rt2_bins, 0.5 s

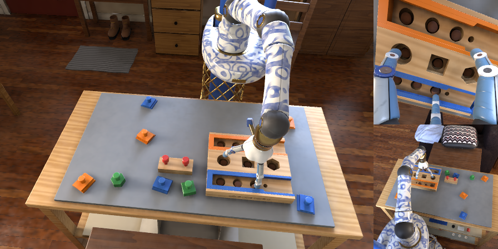R 635 63 73, -18 -6 -98, 20 97 -10, 142, tips 0 -82 147, 71 41 146, -71 41 146. Base. Camera 1153 -103 843, -65 -6 -76, -10 100 1

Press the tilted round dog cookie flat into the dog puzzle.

0 113 122 126 128 128 128 0 128 128 128 128 128 128 128 128 128 128 128 128
